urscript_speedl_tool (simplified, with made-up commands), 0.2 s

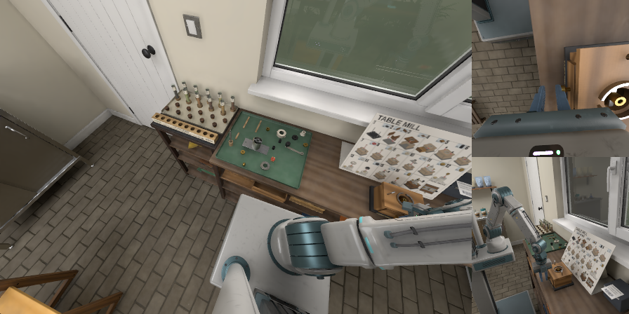R 672 704 85, 0 100 0, 40 0 92, 20. Base. Camera 755, 0 87 50, 100 0 0

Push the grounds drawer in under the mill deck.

speedl(in_tool([0.043, -0.041, -0.031, 0.00, 0.00, 0.00]), a=5)
rq_move(208)
set_base([0.000, 0.000, 0.00])
